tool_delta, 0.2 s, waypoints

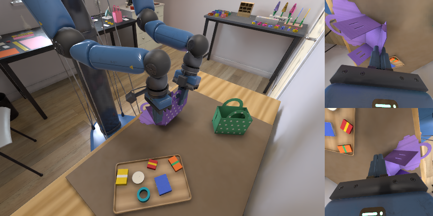R -9 426 385, 0 100 0, -57 1 82, 0. L 79 424 482, -22 94 -26, 77 0 -64, 6. Base. Camera 552, 1 69 72, 100 -2 0

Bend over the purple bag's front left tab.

R497510500500500561500 L500500499500501499501 B500500500
